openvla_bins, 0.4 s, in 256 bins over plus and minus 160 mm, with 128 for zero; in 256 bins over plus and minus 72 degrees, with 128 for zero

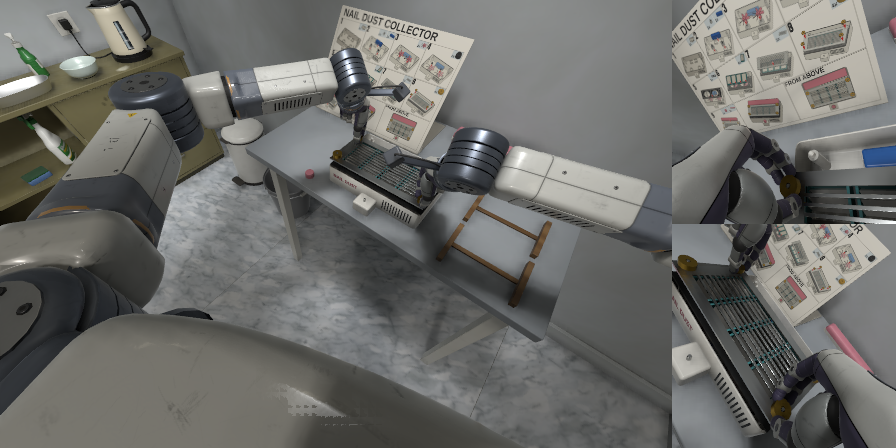R 189 -55 566, -1 58 82, 23 -79 56, 15, tips 13 35 123, 23 62 124, 7 66 124, -10 41 58, -21 40 52. L 60 -239 697, 0 58 81, -20 80 -57, 17, tips 16 -31 124, 24 -63 125, 6 -62 125, -10 -43 56, -22 -42 51. Base. Head 23 54. Camera 519, 0 -58 -81

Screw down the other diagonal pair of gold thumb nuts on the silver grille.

128 128 128 127 135 137 1 129 129 127 128 128 128 128 127 127 127 129 128 128 128 128 128 128 128 128 128 128 5 128 129 128 128 128 128 128 128 129 128 128 128 128 128 128 128 128 128 128 128
